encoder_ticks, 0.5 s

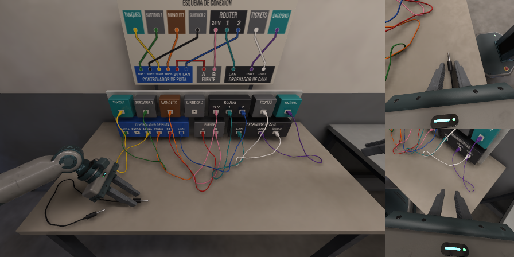R joints 128 96 -109 107 106 -77 -23, 504 -552 244, 47 33 -82, 57 -82 -1, 30. L joints 45 63 -55 121 94 -68 -43, 472 219 24, -1 -57 -82, -100 0 1, 30. Torso joints 647. Base. Head 0 36. Camera 139 -1 589, 81 0 -59, 0 -100 0
3508,3144,805,3262,3249,1174,1792,30,2561,2765,1425,3426,3115,1277,1562,30,647,0,0,2048,2047,2458

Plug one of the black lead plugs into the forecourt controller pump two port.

3508,3143,804,3262,3249,1174,1792,30,2549,2762,1421,3420,3105,1287,1554,30,647,0,0,2048,2046,2457
